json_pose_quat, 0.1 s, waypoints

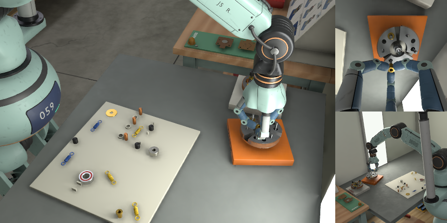R 640 58 84, 2 0 -100, 98 -22 2, 11, tips 0 -13 132, 12 6 132, -12 7 133. Base. Camera 639 -614 717, -24 70 -67, 95 32 0
{"arm": {"position": [0.640, 0.058, 0.084], "rotation": [0.007, 0.780, 0.626, 0.010], "gripper": 0.011, "thumb": [0.000, -0.013, 0.132], "index": [0.012, 0.006, 0.132], "middle": [-0.012, 0.007, 0.133]}, "base": [0.000, 0.000, 0.000]}

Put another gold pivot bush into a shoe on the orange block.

{"arm": {"position": [0.640, 0.058, 0.078], "gripper": 0.009, "thumb": [0.000, -0.012, 0.131], "index": [0.011, 0.005, 0.131], "middle": [-0.011, 0.006, 0.131]}, "base": [0.000, 0.000, -0.001]}
